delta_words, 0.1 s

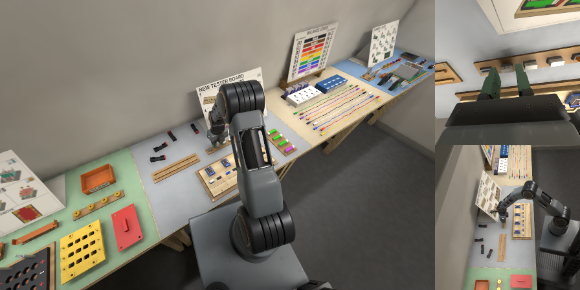R -1 702 548, -1 100 0, 86 0 52, 31. Base. Head -19 53. Camera 746, 0 80 61, 100 0 0

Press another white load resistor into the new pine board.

R left 1 down 2 tipaway 0
